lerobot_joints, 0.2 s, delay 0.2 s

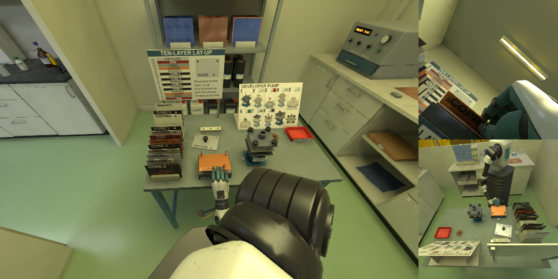R joints -24 17 66 -131 -90 150, 267 -400 77, 67 -74 2, 6 8 99, 0, tips 16 41 124, 21 52 126, 3 51 124, -12 51 121, -28 48 109. Torso joints 442. Base. Head -52 46. Camera 39 -68 706, 43 -55 -72, -78 -62 0
{"j1.pos": -24.0, "j2.pos": 17.2, "j3.pos": 65.9, "j4.pos": -131.3, "j5.pos": -89.8, "j6.pos": 150.2, "grip.pos": 0, "thumb_x.pos": 15.7, "thumb_y.pos": 41.4, "thumb_z.pos": 123.7, "index_x.pos": 21.2, "index_y.pos": 51.9, "index_z.pos": 125.7, "middle_x.pos": 2.9, "middle_y.pos": 51.3, "middle_z.pos": 124.4, "ring_x.pos": -12.2, "ring_y.pos": 51.5, "ring_z.pos": 120.9, "little_x.pos": -27.8, "little_y.pos": 48.5, "little_z.pos": 109.4, "t1.pos": 441.5, "forward.pos": 0.0, "left.pos": 0.0, "turn_left.pos": 0.0, "pan.pos": -51.7, "tilt.pos": 45.8}

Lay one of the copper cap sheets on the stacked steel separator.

{"j1.pos": -27.3, "j2.pos": 17.2, "j3.pos": 71.8, "j4.pos": -128.4, "j5.pos": -83.8, "j6.pos": 147.8, "grip.pos": 0, "thumb_x.pos": 18.7, "thumb_y.pos": 75.4, "thumb_z.pos": 104.7, "index_x.pos": 18.7, "index_y.pos": 29.0, "index_z.pos": 113.7, "middle_x.pos": 4.9, "middle_y.pos": 44.3, "middle_z.pos": 121.4, "ring_x.pos": -11.9, "ring_y.pos": 49.7, "ring_z.pos": 119.8, "little_x.pos": -27.8, "little_y.pos": 46.5, "little_z.pos": 108.5, "t1.pos": 441.5, "forward.pos": -0.1, "left.pos": -0.1, "turn_left.pos": 0.0, "pan.pos": -51.6, "tilt.pos": 45.8}
